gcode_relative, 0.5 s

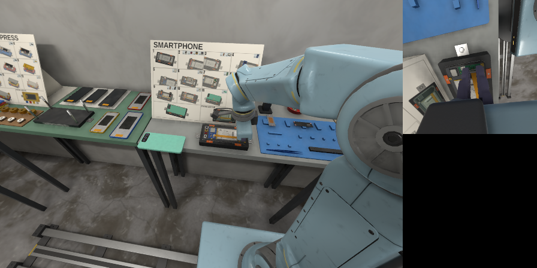R 407 101 39, 0 -18 -98, -100 -1 0, 11. Base. Head 8 46. Camera 20 196 427, 69 10 -72, 14 -99 0

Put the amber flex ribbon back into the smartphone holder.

G91 G1 X-0.1 Y0.1 Z-1.0 A0.0 B0.0 C0.0 S25.6
